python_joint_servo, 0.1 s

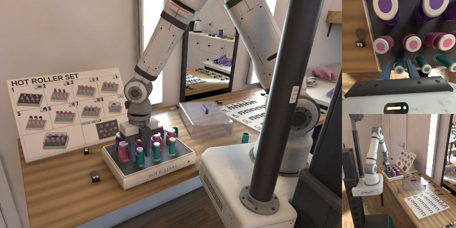R joints -68 27 126 0 27 47, 217 391 83, 0 1 -100, 35 -94 -1, 40. Torso joints 489. Base. Camera -446 467 533, 88 -23 -41, -24 -97 3
arm.servo_j([-1.188, 0.475, 2.191, 0.006, 0.468, 0.827])
arm.gripper.move(0.040)
torso.move(0.489)
base.move(0.000, 0.000, 0.000)

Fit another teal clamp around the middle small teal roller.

arm.servo_j([-1.178, 0.394, 2.183, 0.009, 0.561, 0.841])
